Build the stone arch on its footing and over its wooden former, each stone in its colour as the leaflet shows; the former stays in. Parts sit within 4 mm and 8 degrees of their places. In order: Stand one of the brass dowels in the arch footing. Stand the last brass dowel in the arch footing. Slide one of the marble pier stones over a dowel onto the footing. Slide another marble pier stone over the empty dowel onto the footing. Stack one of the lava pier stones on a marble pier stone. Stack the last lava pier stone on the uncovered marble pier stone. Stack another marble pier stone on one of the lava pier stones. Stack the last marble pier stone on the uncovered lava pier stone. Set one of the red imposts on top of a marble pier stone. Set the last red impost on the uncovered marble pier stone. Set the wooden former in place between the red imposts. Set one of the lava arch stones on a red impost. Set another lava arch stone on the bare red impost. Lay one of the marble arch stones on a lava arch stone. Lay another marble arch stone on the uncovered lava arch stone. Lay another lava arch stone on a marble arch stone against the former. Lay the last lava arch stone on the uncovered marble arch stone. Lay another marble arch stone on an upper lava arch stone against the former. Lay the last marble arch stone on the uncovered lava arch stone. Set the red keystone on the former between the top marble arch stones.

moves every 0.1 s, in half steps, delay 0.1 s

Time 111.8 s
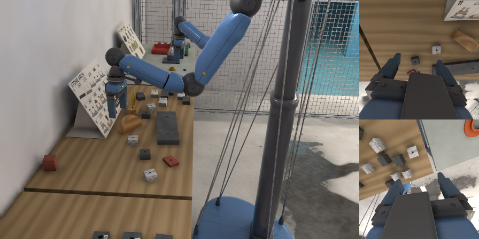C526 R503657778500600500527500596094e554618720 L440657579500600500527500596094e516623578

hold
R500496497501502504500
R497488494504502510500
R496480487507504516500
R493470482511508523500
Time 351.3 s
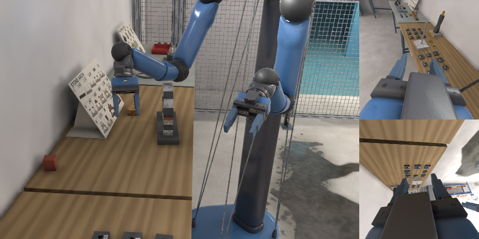C526 R456636527514582444597500525062e500620614 L541614457454538419413500549062e602634566

B532514509
B530513509
B528513508
B526512507
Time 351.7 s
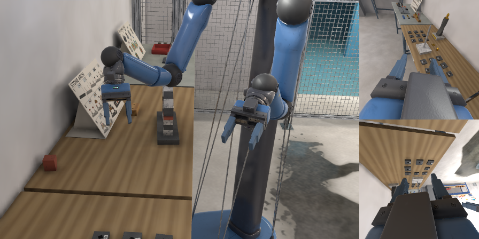C526 R452636510516582445596500527062e493620598 L538614443457538418412500547062e596634553

B524511507
B522510507
B520509506
B519508505
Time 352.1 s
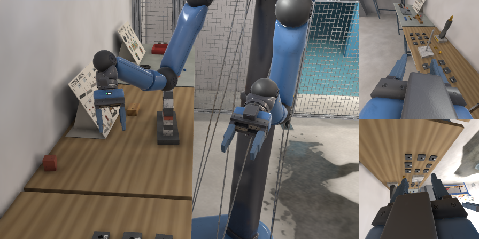C526 R449636497517582445596500529062e488620585 L537614432458538417411500545062e592634542

B516507504
B514506504
B511505503
B509504502
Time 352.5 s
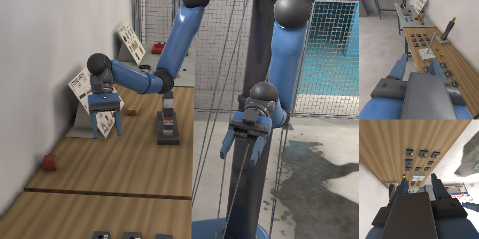C526 R447636488518582445595500531062e485620577 L535614425460538417410500544062e590634535

B506503502
B504502501
hold
hold
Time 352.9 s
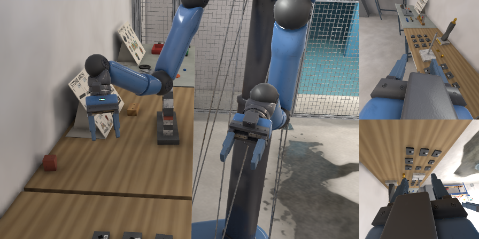C526 R446636486518582445595500531062e484620573 L535614422460538417410500543062e589634532

hold
R501504501 L501504501
R500518500e500518500 L500518500e500518500
R500534500e500536500 L500534500e499536499
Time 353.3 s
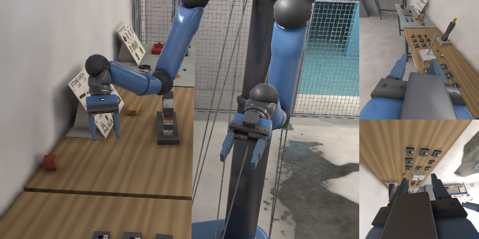C526 R446637486518582445595500531062e484621573 L535615422460538416410500543062e589634533

R500546500e500544500 L499546499e501544501
R499552499e503544503 L499550499e503540506
R500546500e501542501 L500546500e501540504
R501538501e500540500 L501540501e500540500
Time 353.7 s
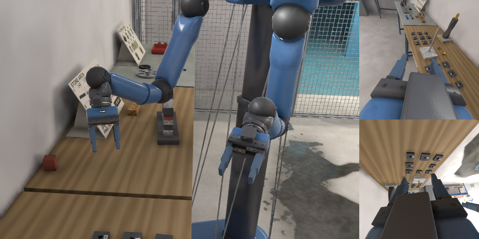C526 R446648486518582445595500531062e484629574 L535625422460538416410500543062e589642533

R501536501e500540500 L501536501e500540500
R500530500e499538499 L501528501e497540494
R500516500e497526497 L500514500e496530493
hold
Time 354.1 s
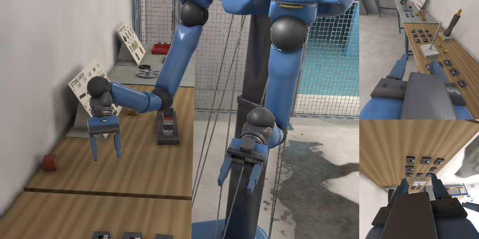C526 R446655486518582445595500531062e484638574 L535633422460538416410500543062e589651533

R500498500 L500500500
hold
hold
R486506511501502501500
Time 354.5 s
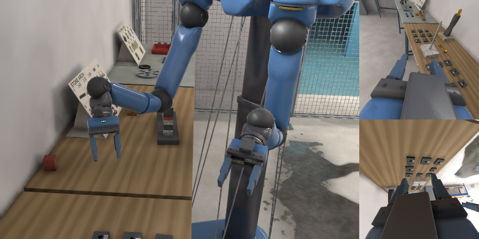C526 R446654486518582445595500531062e484639573 L535633422460538416410500543062e589653532

R470514524504502501500
R449522540507504504500
R431528553509506506500
R422532564510508504500
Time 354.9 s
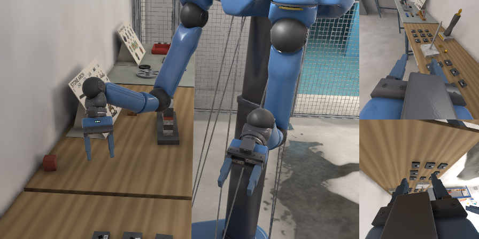C526 R438658492514584448596501529062e482639575 L535633422460538416410500543062e589653532

R418534568511508506500
R417534567511508506500
R415534565511508506500
R415534565513508507500
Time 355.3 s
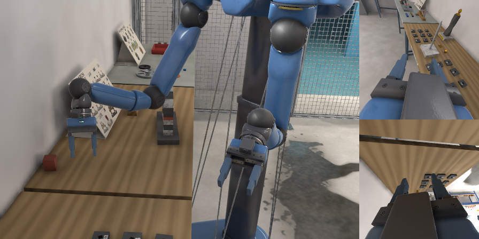C526 R420666507509588454597503523062e476638579 L535633422460538416410500543062e589653532

R417536567513508507500
R415534568511508508500
R417534570513510507500
R417532567511510506500
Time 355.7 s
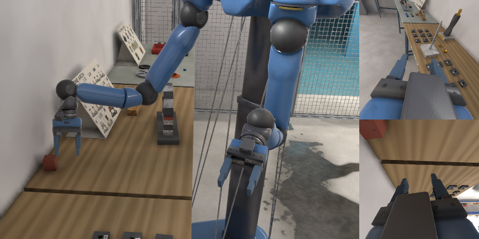C526 R401674522502592462598506518062e469636583 L535633422460538416410500543062e589653532

R418534565510508507500
R420532564510508507500
R428528558511508506500
R445520544509506506500
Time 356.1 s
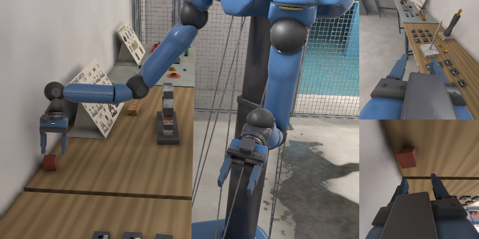C526 R383681536496595469599508512062e460630585 L535633422460538416410500543062e589653532

R465514530
R483506514503502503500
hold
hold
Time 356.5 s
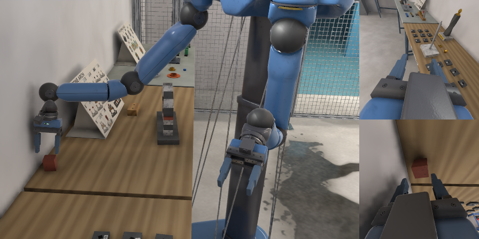C526 R376684542493596473599510510062e455626586 L535633422460538416410500543062e589653532

hold
R500500500
hold
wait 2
R503510503
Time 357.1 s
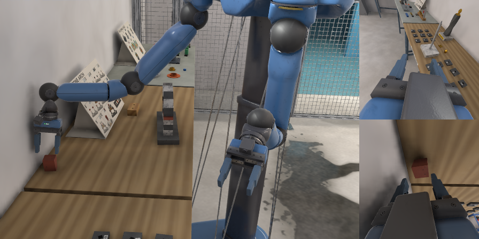C526 R376684542493596473599510510062e455626586 L535633422460538416410500543062e589653532

R503522506
R503534506
R501540504
R500538503
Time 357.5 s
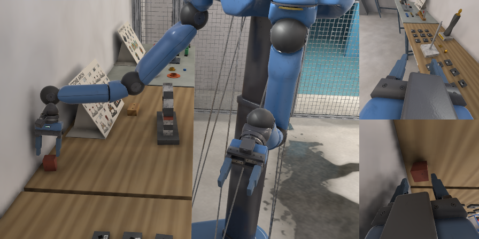C526 R376688542493596473599510510062e455627587 L535633422460538416410500543062e589653532

R500528500
R500514500
hold
hold
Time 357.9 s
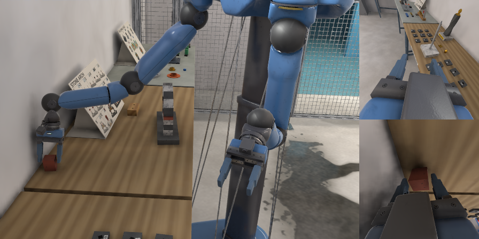C526 R376695543493596473599510510062e455626587 L535633422460538416410500543062e589653532

R501498501500498500468
hold
R500500500
hold
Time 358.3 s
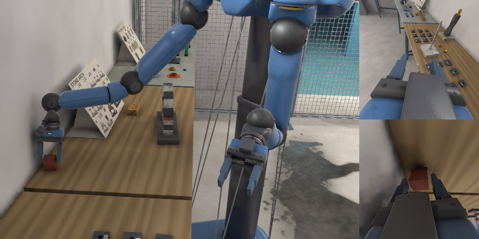C526 R376695543493596473599510511058e455626587 L535633422460538416410500543062e589653532

hold
hold
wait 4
R500500497
hold
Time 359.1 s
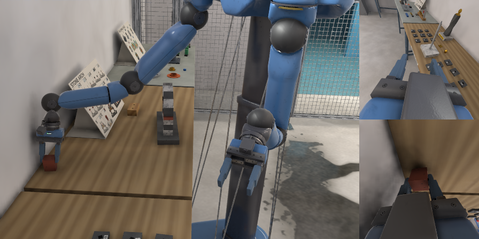C526 R376695543493596473599510511045e454626587 L535633422460538416410500543062e589653532

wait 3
R500498500
R500484500
R500464500
R501438504
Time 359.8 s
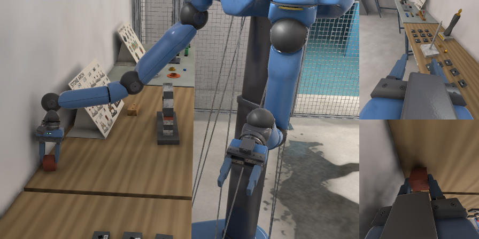C526 R377694542493596473599510511045e455626587 L535633422460538416410500543062e589653532

R501416510
R503402511
R504396510
R506394506
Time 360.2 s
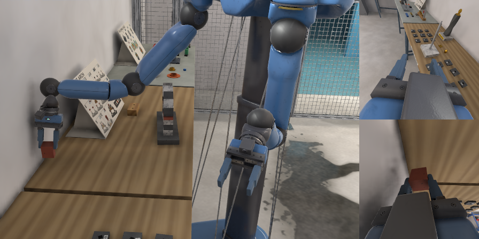C526 R377677544493596473599511511044e456627588 L535633422460538416410500543062e589653532

R506396500499502501500
R514406483497502506500
R521418467496502507500
R510414470494502509500
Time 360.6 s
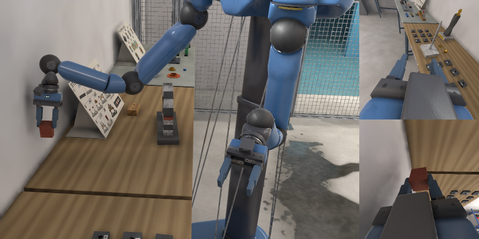C526 R379655544490596472599513509044e455626587 L535633422460538416410500543062e589653532

R493404484493502510500
R482406501493502510500
R477414511494502509500
R482434513
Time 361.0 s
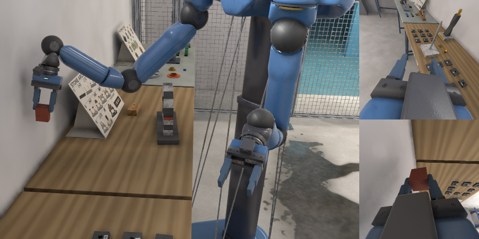C526 R378636540483593468598520507044e452622584 L535633422460538416410500543062e589653532

R489456511499500501500
R494478506499500501500
hold
hold
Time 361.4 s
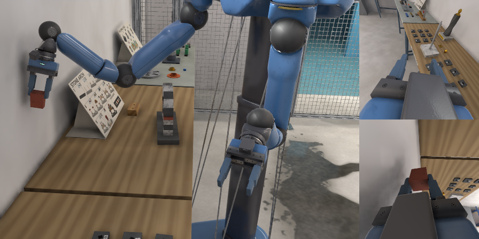C526 R375626542481592467597522506044e448618584 L535633422460538416410500543062e589653532

hold
hold
R501496501 B498502496
B493506490
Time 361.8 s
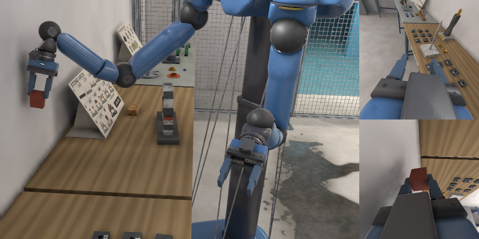C526 R375626542481592466597523506044e448618584 L535633422460538417410500543062e589653532

B488511484
R507494501 B483515478
B478519471
B474524465
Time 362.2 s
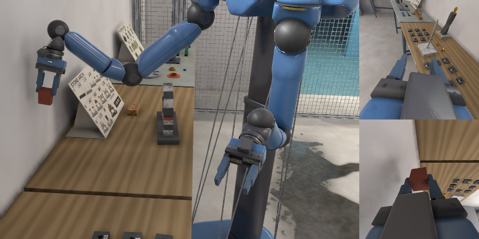C526 R381626553479592468597522501044e454618590 L533633424455538419413500549062e593653531

B471527459
B468530454
B465533451
B462536448
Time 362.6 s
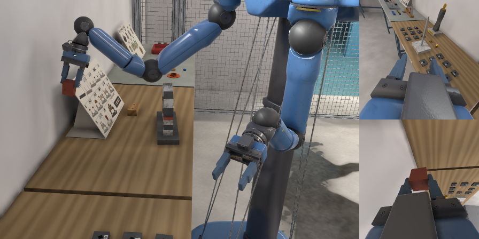C526 R397626577475592471597522488044e473618603 L531633429445538425420500560062e603653528

B460537444
B459538442
B458540441
B458540441
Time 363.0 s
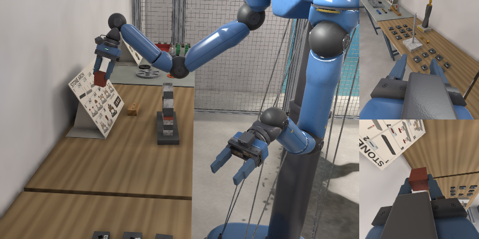C526 R423626605470592475593523471044e502618617 L530633436433538436431500573062e617653521

B459539441
B460539443
B461538445
B463535447
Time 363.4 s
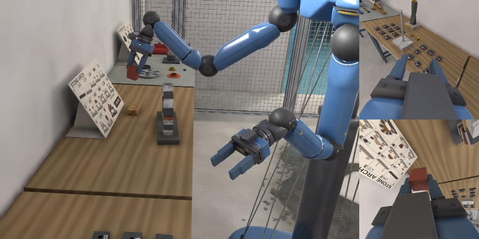C526 R455626628466592481586523455044e535618626 L530633443423538449445500584062e631653511

B465532451
B468529456
B471526460
B475523465
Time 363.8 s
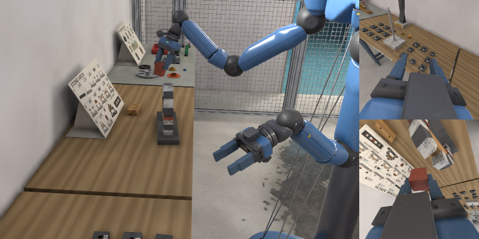C526 R483625643464592486579523443044e563618630 L531632449416537461458500591062e641653501

B479519471
B484514478
B489510485
B493506491
